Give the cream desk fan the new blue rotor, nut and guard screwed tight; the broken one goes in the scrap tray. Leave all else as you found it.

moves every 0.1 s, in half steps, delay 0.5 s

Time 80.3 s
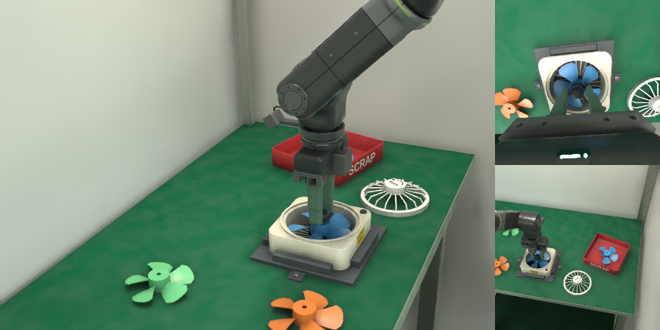C526 R525633471500600500529500596034e566503429

R502498499500388500500
R502498499500390500500
R502498499500390500500
R502498499500388500500
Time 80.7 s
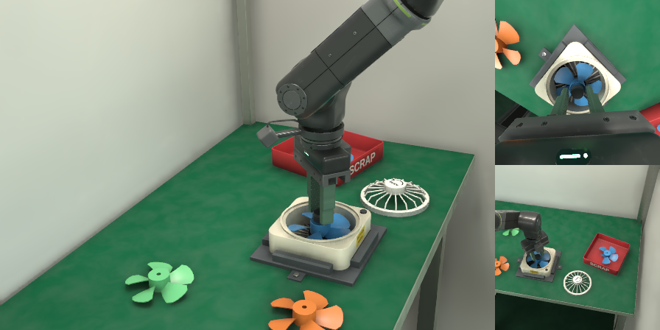C526 R525633472500600500448500586034e566503429

R502498499500388500500
R502500499500388500500
R501500497500396500500
R502498499500436500500
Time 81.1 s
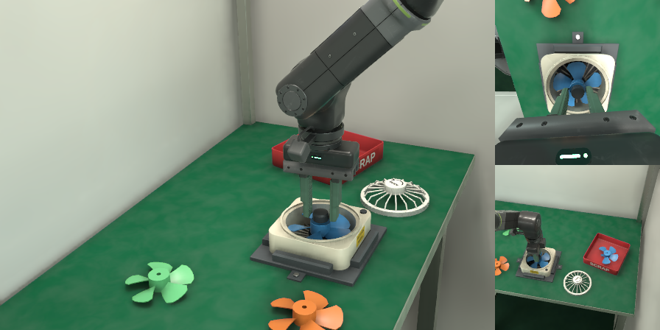C526 R525633471500600500402500519034e566503429

R502498499501476502500
hold
R502498499500502500466
hold
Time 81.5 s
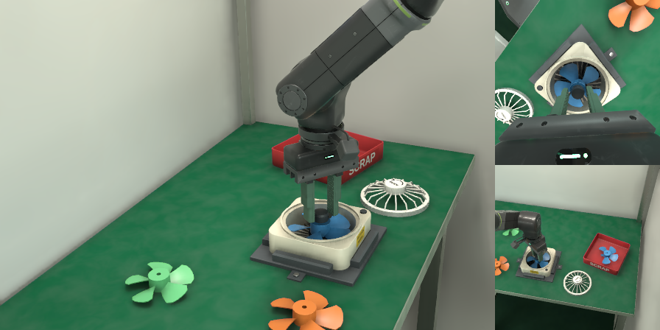C526 R525633471500600500420500440034e566503429

R500500500500500500500
hold
hold
hold
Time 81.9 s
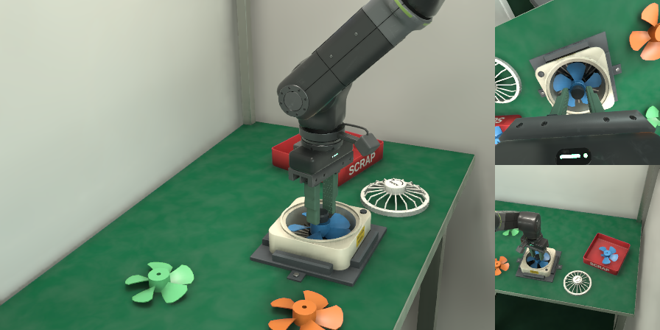C526 R525633471500600500433500426034e566503429

R502500499500546500500
R502500499500594500500
R502500499500610500500
R502500499500610500500
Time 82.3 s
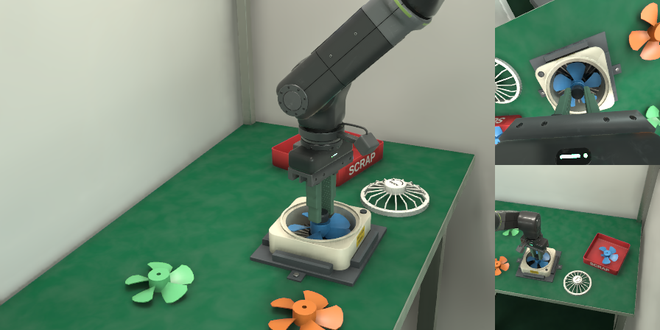C526 R525633471500600500433500426024e566503429

R502500499500612500500
R502500499500612500500
R502500499501612502500
R502500499501612502500
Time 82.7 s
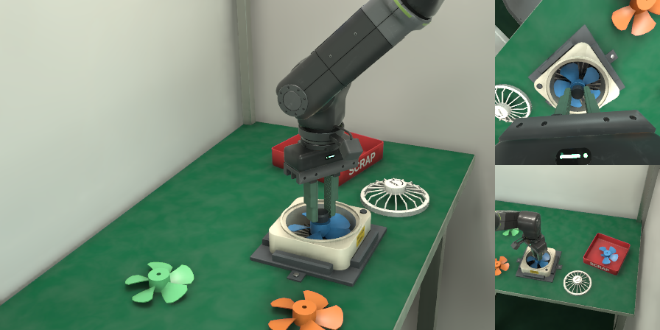C526 R525633471500600500404500472024e566503429

R502500499500612500500
R503500501500612500500
R504500498501612502500
R504500498501612502500
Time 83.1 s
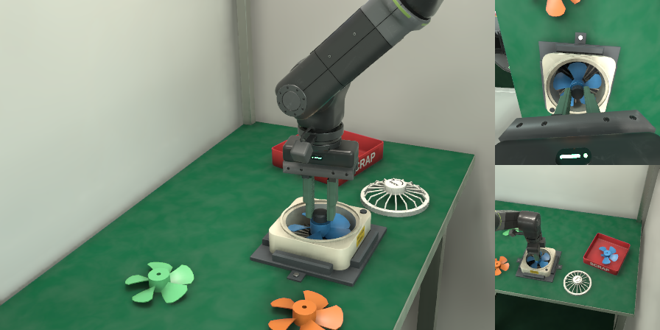C526 R525633471500600500421500561024e566503429

R502500499501612502500
R502500499500612500500
R502500499500612500500
R502500499500610500500
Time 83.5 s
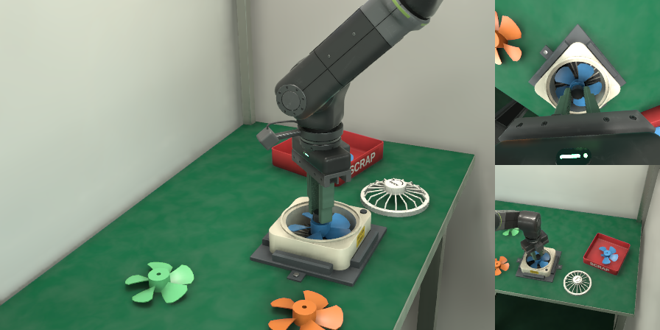C526 R525633471500600500482500598024e566503429

R502500499500610500500
R502500499500612500500
R501500497500612500500
R501500497500612500500
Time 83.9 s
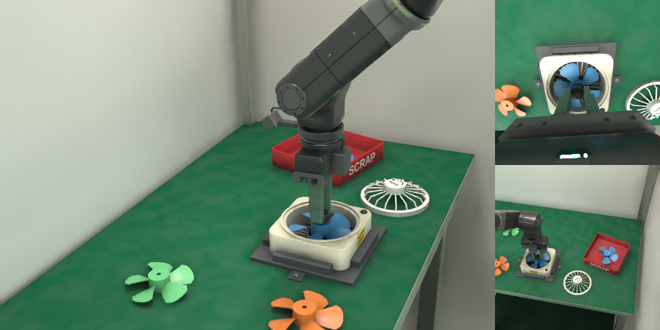C526 R525633472500600500561500579024e566503429

R501500497500612500500
R501500497500612500500
R501500497500612500500
R501500497500612500500
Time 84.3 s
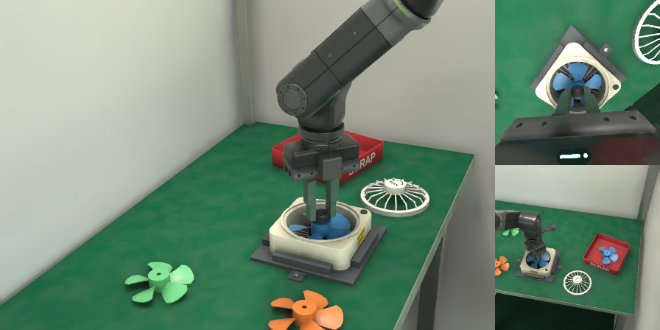C526 R525633472500600500600500508024e566503429

R499500498500612500500
R499500498500612500500
R500500500500610500500
R502500499500604500510
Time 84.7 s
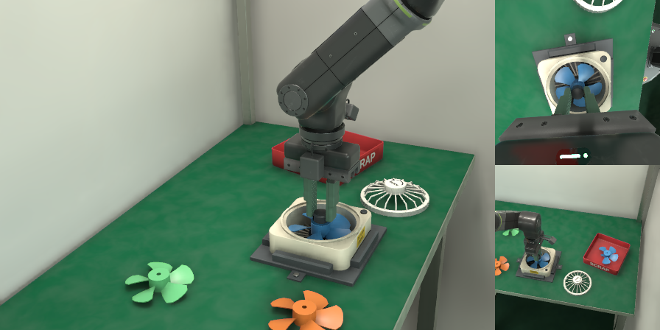C526 R525633471500600500572500431024e566503429

R500500500500566500500
hold
hold
R502500499500500500500
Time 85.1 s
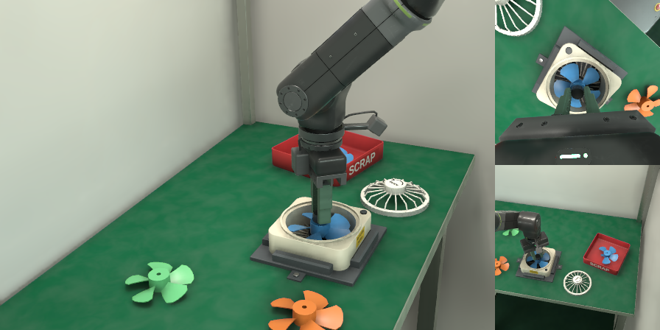C526 R525633471500600500497500400024e566503429

hold
hold
hold
R502498499500454500500
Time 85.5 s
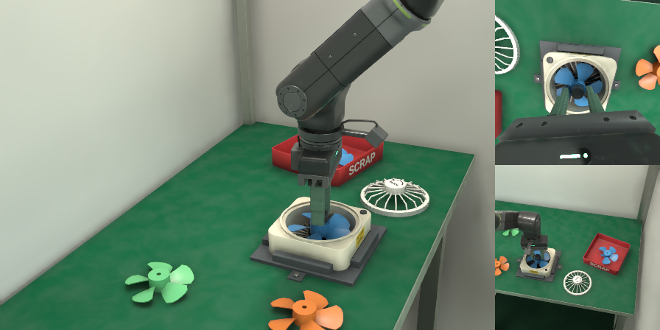C526 R525633471500600500469500405034e565503429

R502498499500410500500
R502500499500392500500
R502500499500392500500
R502500499500392500500
R502498499500390500500
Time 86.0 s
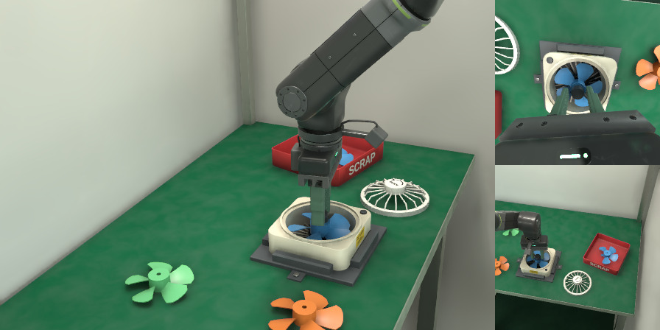C526 R525633471500600500481500402034e566503429

R502498499500390500500
R500498500500392500500
R500498500500392500500
R502500499500392500500
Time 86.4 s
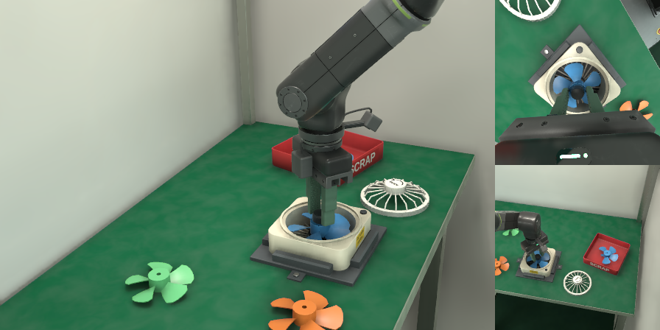C526 R525633471500600500558500419034e566503429

R502500499500390500500
R502498499500390500500
R502498499500392500500
R502498499500392500500
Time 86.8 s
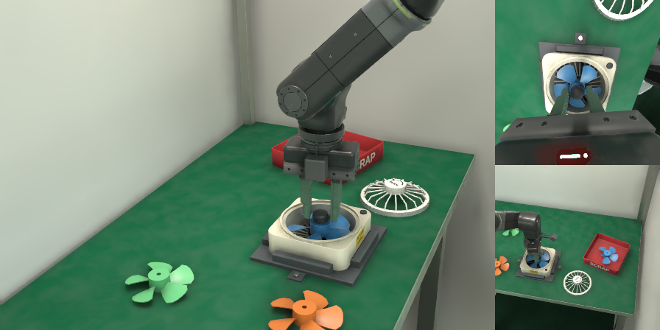C526 R525633471500600500600500497034e566503429

R502500499502392499500
R502500499502390499500
R501498497500390500500
R502498499500392500500
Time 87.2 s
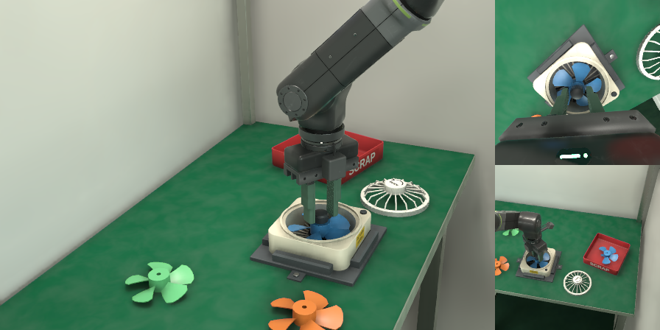C526 R525633471500600500577500563034e566503429

R502498499500392500500
R502498499500392500500
R500498500500392500500
R500500500500390500500
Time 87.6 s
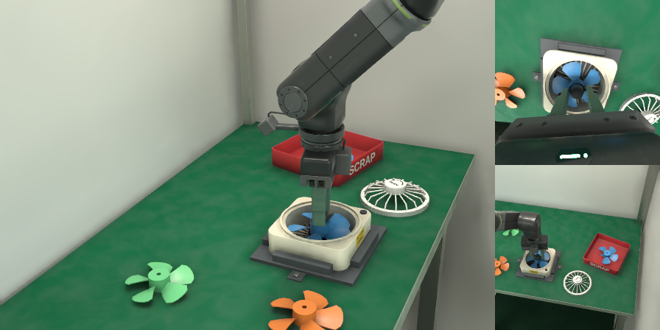C526 R525633471500600500496500600034e566503429

R502500499500390500500
R502498499500392500500
R502498499501392502500
R501498497501398502500
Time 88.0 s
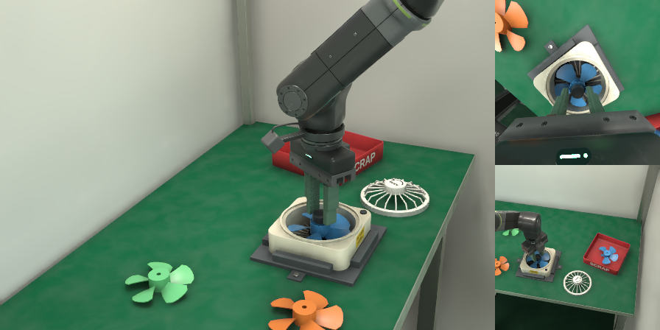C526 R525633471500600500432500573034e566503429

R502498499500436500500
hold
R502500499
R501500497500500500466
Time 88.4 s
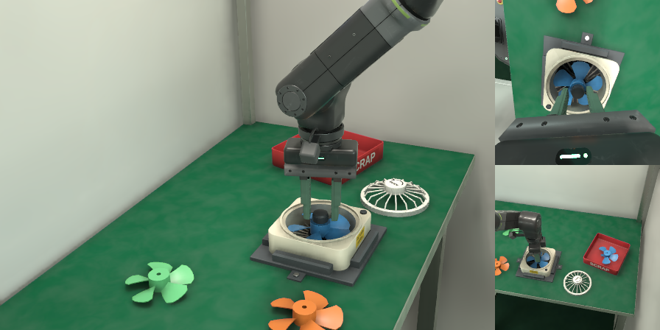C526 R525633471500600500400500491034e566503429

hold
R502498499
hold
hold
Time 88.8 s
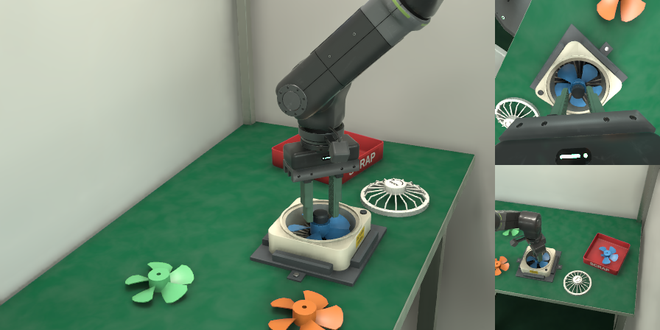C526 R525633471500600500404500472034e566503429

hold
R502498499500546500500
R502498499500590500500
R502498499500606500500
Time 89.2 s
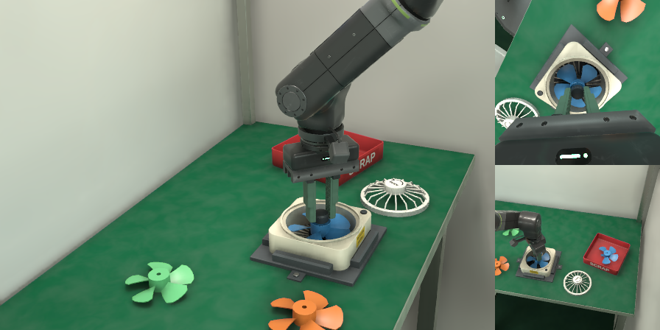C526 R525633471500600500404500472023e566503429

R502498499500608500500
R502498499500608500500
R502498499500608500500
R502498499500608500500
R502498499500608500500
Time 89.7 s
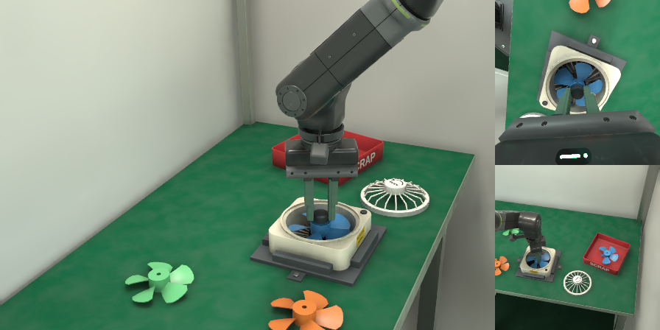C526 R525633471500600500406500534023e566503429

R502498499500610500500
R502498499500610500500
R502498499500608500500
R502498499500608500500
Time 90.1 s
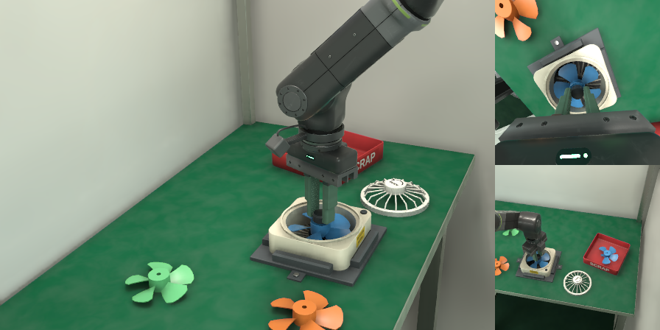C526 R525633471500600500451500587023e566503429

R502498499500608500500
R502498499500608500500
R502498499500608500500
R502498499500608500500
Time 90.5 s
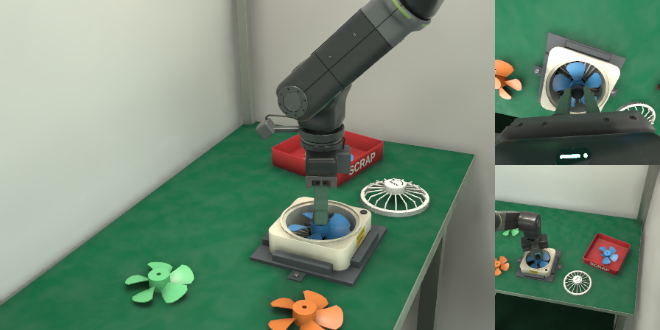C526 R525633471500600500540500592023e566503429

R502498499500608500500
R502498499500610500500
R502498499500610500500
R502498499500608500500
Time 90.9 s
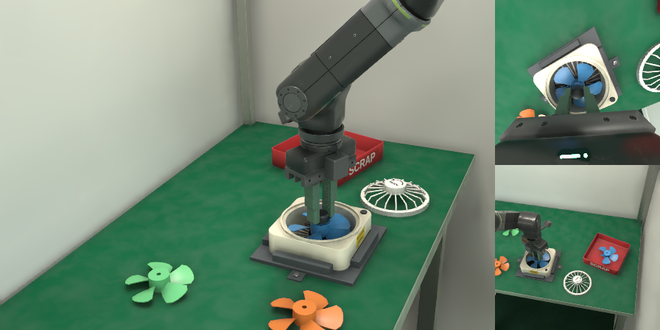C526 R525633471500600500594500534023e565503429

R502498499501608502500
R502498499501606502500
R502500499500592500500
R502500499500576500500
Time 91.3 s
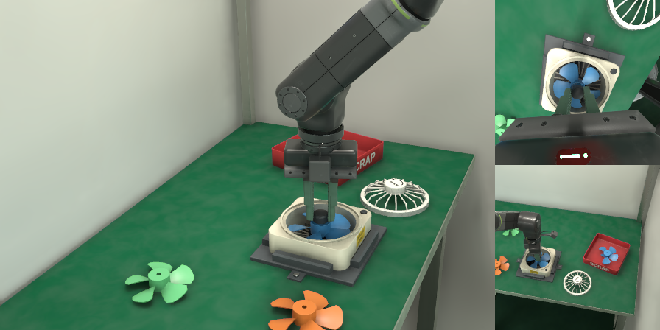C526 R525634471500600500589500455023e565503429

R502498499501560502500
R502498499500544500500
R502500499500526500500
hold
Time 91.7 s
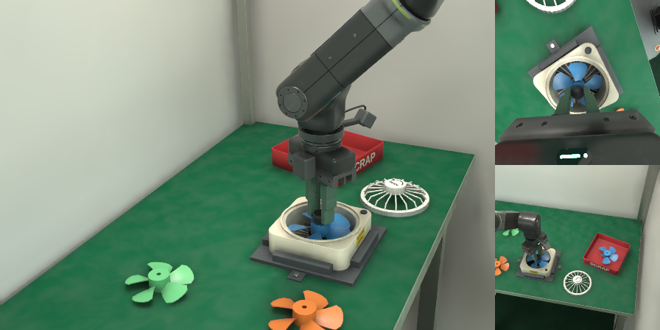C526 R525634471500600500543500410023e565503429

hold
R502498499501538502500
R502498499501572502500
R502500499500554500500
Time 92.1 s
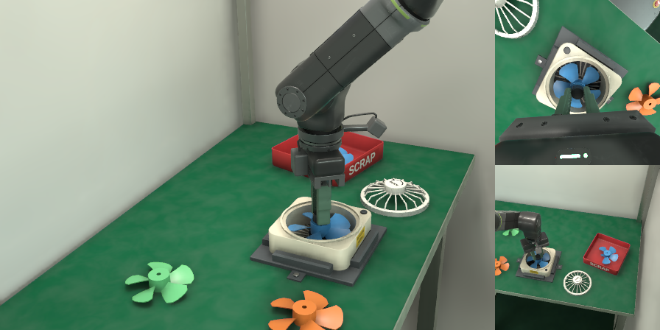C526 R525634471500600500511500401023e565503429

R502500499500522500500
R502500499500510500500
hold
hold
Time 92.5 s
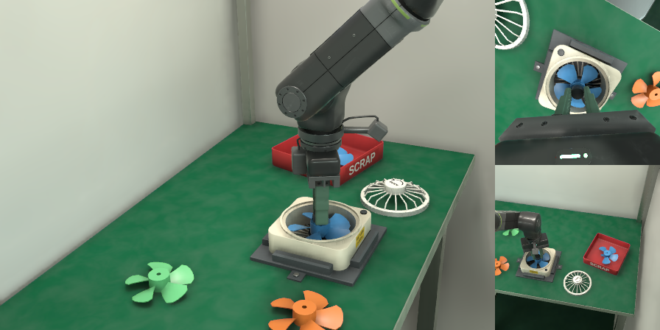C526 R525634471500600500485500401023e565503429

R502500499500506500513
hold
hold
hold
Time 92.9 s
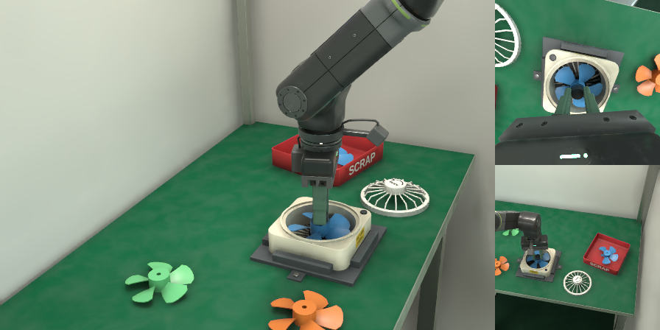C526 R525634471500600500478500403023e565503429

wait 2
R503478501501494502521
R507460505500480500500
R527456522500448500500
R547464541500418500500
